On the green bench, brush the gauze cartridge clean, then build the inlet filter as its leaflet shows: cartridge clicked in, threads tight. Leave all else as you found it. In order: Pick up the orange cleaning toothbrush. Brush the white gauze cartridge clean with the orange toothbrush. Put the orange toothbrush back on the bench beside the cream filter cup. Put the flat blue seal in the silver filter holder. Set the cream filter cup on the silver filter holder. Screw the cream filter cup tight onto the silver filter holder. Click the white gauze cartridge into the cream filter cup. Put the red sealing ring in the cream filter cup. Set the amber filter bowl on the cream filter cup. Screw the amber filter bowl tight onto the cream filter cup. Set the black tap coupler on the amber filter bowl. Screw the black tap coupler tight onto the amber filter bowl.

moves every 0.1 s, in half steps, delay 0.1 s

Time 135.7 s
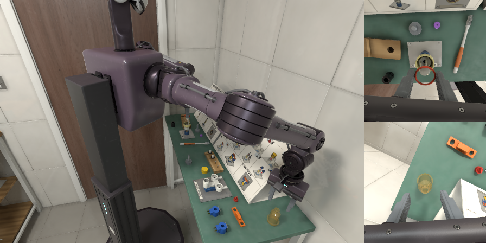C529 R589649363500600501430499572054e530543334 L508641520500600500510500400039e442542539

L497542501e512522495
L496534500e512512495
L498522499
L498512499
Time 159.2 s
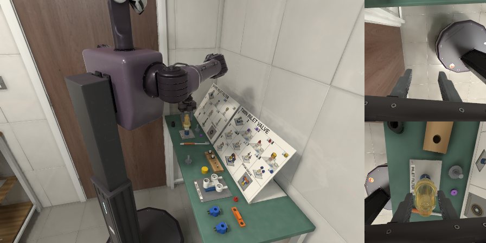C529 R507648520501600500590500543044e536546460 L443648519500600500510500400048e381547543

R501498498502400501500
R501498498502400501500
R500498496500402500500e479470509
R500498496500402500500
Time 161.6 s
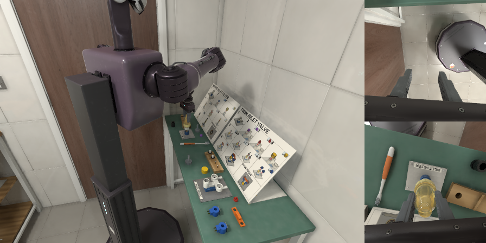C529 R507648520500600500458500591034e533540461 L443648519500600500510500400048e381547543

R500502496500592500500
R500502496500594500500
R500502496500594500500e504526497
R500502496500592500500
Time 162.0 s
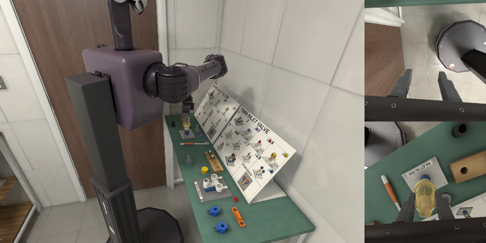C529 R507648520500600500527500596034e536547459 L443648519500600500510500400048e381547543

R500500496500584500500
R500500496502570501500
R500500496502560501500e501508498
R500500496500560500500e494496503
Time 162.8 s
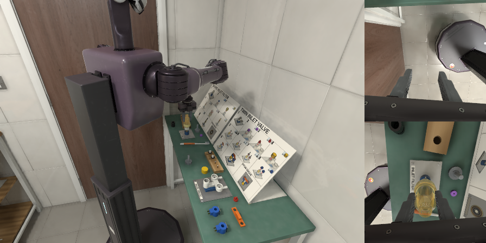C529 R508648520500600500595500531035e538552458 L443648519500600500510500400048e381547543

R500500496500534500500e495500504
R500500496499526502500
R499500497500518500500
hold
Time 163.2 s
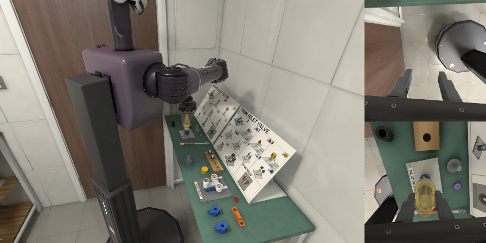C529 R508648520500600500599500511034e538551458 L443648519500600500510500400048e381547543

R499500497500506500500
hold
hold
R499500497500504500514
R499500497500504500511
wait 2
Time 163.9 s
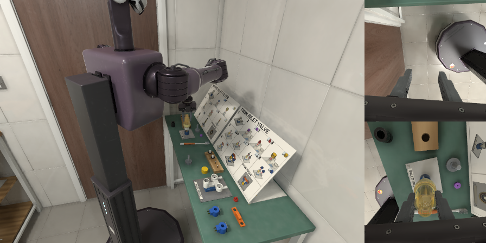C529 R508648520500600500600500510035e537551458 L443648519500600500510500400048e381547543

hold
hold
hold
hold
hold
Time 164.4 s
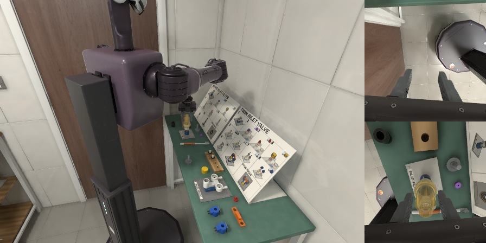C529 R507649520500600500600500508045e537552458 L443648519500600500510500400048e381547543

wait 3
R503498495
hold
hold
R500500496
hold
R500496496 L501498498500498500497
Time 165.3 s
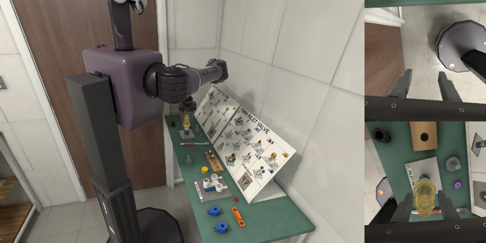C529 R508649520500600500600500508045e538552458 L443648519500600500510500400048e381547543

R500482496e497480501 L509500505500494500500
R500464496e501466503 L520502513500490500507
R506438489e506442494 L537502524500480500500
R515422476e517432482 L553504537500472500500
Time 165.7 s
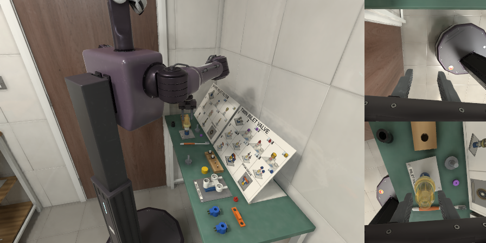C529 R508643519500600500600500508045e538548458 L446649521500600500516499401045e383547544

R533438447e541446458 L563506543500466500500
R547466421 L567506545500464500500
R556492408 L567504545500464500500
R557510406 L566504547500464500500
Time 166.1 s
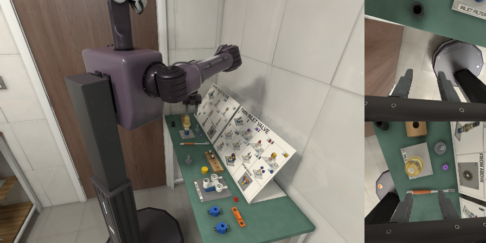C529 R516632507500600500600500508045e547536448 L460650532500600499541499409045e395547547

R555518405 L563506547503464499500
R553518406e547502416 L561508546503464499500
R553518406e539498414 L558514545500466500500e564510498
R555518407500500500500e535504410 L555516541500470500500
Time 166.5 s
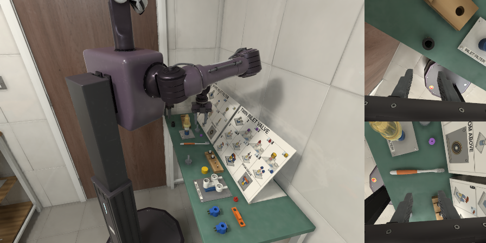C529 R528636486500600500600500508045e560537429 L475653542500600500565500424045e407549548

R556520408e531518403 L541514529501478498500
R555524407 L524512515501486498500
R549532413 L509504505501492498500
R542538425 L500500500
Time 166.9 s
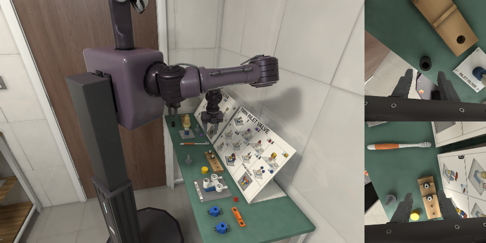C529 R540641466500600501600500508045e566539407 L483656548500600499576500435045e417551547

R530534448
R516524470
R507512488
hold
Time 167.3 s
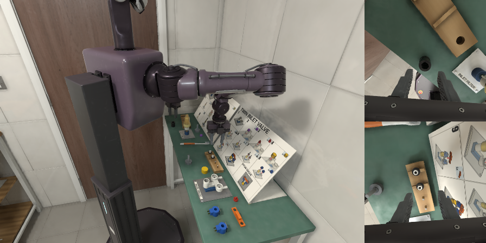C529 R546648455500600500600500508045e567543394 L483656548500600500576499435045e417551547

R498500499
hold
hold
hold
R497498501
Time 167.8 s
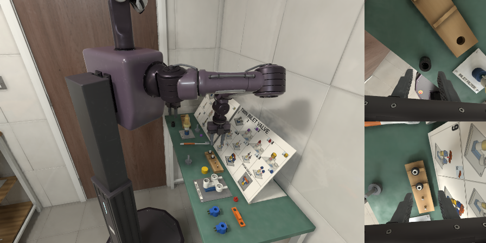C529 R546649455500600500600500508045e567543394 L483656548500600500576499435045e417551547

R496498503
hold
hold
hold
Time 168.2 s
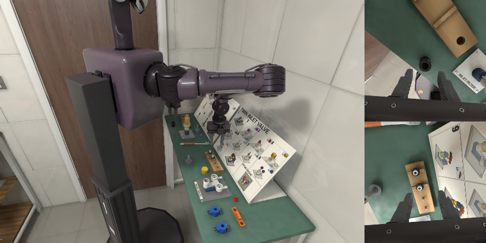C529 R546648456500600500600500508045e567543394 L483656548500600499576499435045e417551547

L499506497
L499514497
R498498499 L496528498502500501500
L496540498
L497546496
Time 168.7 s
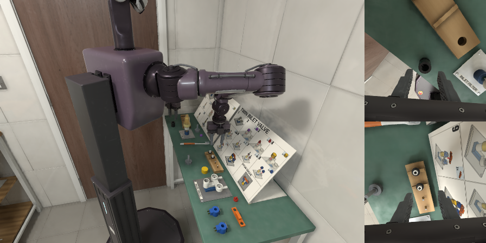C529 R546648456500600500600500508045e567543394 L483659548500600500576500435045e418553547

L498544499500500500500
L496536498
L497526496
L498514499
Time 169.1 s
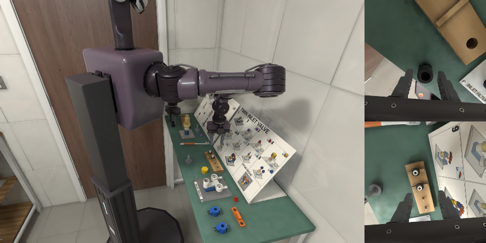C529 R546648456500600500600500508045e567543394 L483669548500600500576500435045e421559546

L498506499
L498502499
hold
hold
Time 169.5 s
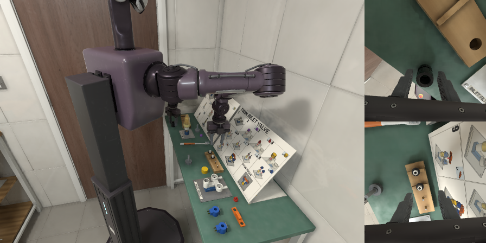C529 R546648456500600500600500508045e567543394 L483672548500600500576500435045e421560545

L496498498500500500460
L496498498500500500460
L498498499500500500460
hold
L498498499500500500471
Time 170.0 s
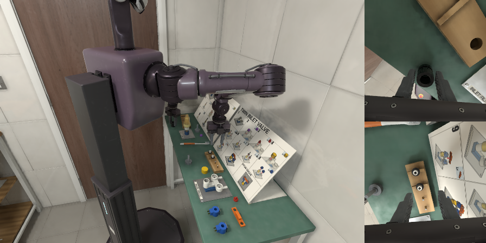C529 R546648456500600500600500508045e567543394 L483672548500600500576500435029e421560545

hold
hold
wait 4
L498486499
L499468497
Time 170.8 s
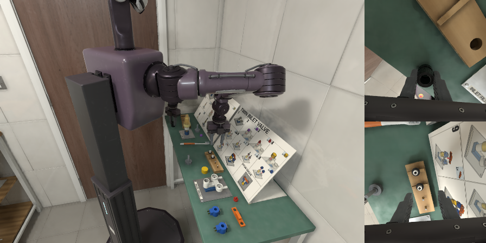C529 R546648456500600500600500508045e567543394 L483671548499600500576500435027e421560545

L499442497500506500500
L500420496500514500500e492456507
Re499496506 L506406489500518500500e494448503
L511404483500518500500e498448504
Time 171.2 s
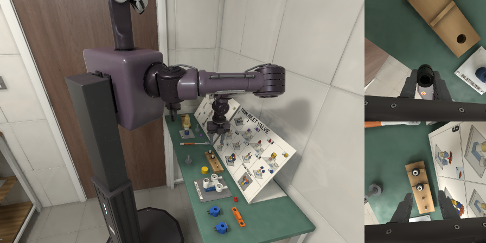C529 R546648456500600500600500508045e567544394 L483657547500600500571500430027e418554547

L519404476500518500500
L526410469499520502500
L537420456499520502500e540448489
L546430448500520500500e553432481
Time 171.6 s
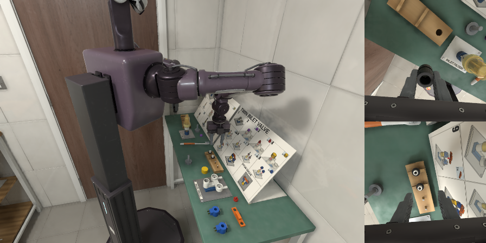C529 R546648456500600500600500508045e567543395 L488637541500600500560500420027e418543547

L553440440500518500500e563440475
L556452434500518500500e566466474
L557476435500518500500e569486473
L552498442500516500500
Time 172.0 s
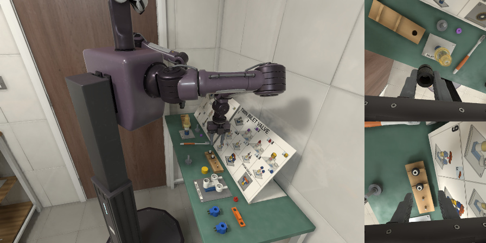C529 R546648456500600500600500508045e567543395 L501625528500600501548501412027e430531542

L536512458500512500500
L519518476498508499500
L505512491
hold
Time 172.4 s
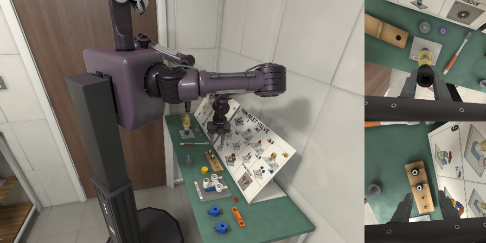C529 R546648456500600500600500508045e567543395 L508628520499600500541500409027e441532538

hold
hold
L497504501
L496512500
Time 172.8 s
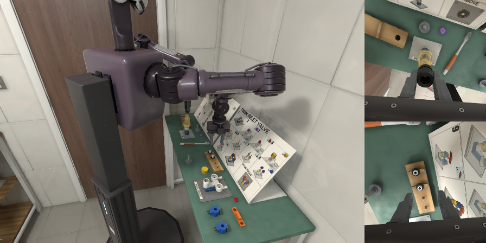C529 R546648456500600500600500508045e567543395 L508628520500600500541500409027e441532538

L495518502501500498500
L495522502
L496522500
L496518500
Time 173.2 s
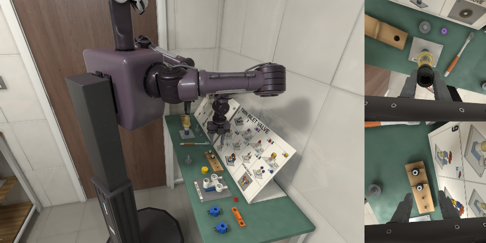C529 R546648456500600500600500508045e567543395 L508632520500600500541500409027e441534538

L497512501
L497512501500508500500
L497512501500546500500
L497508501501586498500e510478490
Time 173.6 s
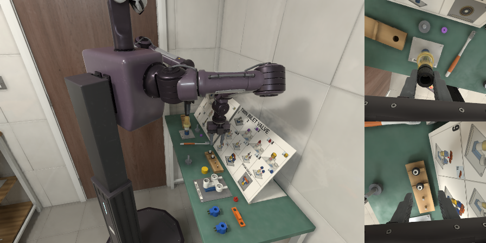C529 R546648456500600500600500508045e567543395 L507634520500600500534500406027e442535538

L500504500501604498500
L500504500500608500500
L498504499500608500500
L498504499500608500500e513472484
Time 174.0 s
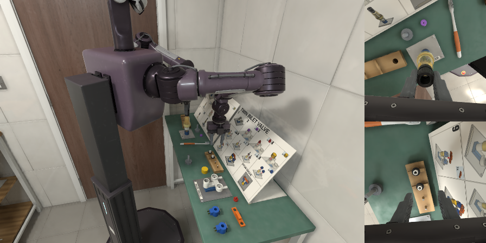C529 R546648456500600500600500508045e567543395 L507634520500600500458500409027e443530536

L498504499500608500500
L498504499500608500500
L498504499500608500500e510490490
L498504499500610500500e507500495
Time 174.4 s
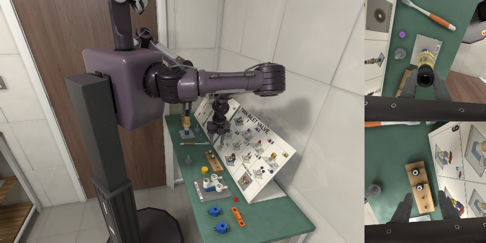C529 R546648456500600500600500508045e567543395 L507635520500600500405500469027e445524533

L498502499500608500500e503502499
L496502498502608501500e504506500
L496502498502608501500e504508500
L496502498502608501500
